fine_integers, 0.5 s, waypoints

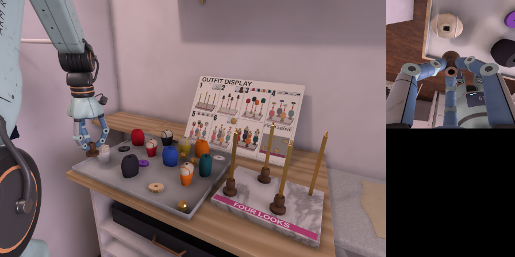R 415 139 97, 0 0 -100, -56 -83 0, 19, tips 0 -16 146, 15 9 146, -17 9 146. Base. Camera -143 -244 385, 93 11 -36, 13 -99 3
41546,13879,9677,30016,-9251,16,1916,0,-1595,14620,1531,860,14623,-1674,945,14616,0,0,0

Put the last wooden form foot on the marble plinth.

40447,-3779,18432,29243,-11315,-124,448,0,-786,14198,414,241,14016,-515,407,14108,2,-9,-1
